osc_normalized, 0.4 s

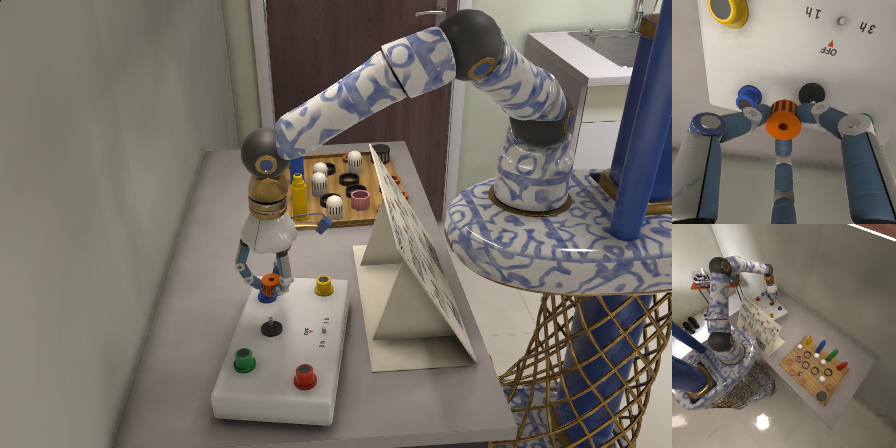R 572 187 937, 6 -10 -99, 46 89 -6, 27, tips 0 -22 146, 19 11 146, -18 10 146. Base. Camera 494 1039 1552, -4 -86 -51, -100 6 -3

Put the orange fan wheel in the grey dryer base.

[0.029, 0.166, -0.090, 0.000, 0.000, 0.000, 0.83, 0.000, 0.000, 0.000, 0.000, 0.000, 0.000, 0.000, 0.000, 0.000, 0.000, 0.000, 0.000]
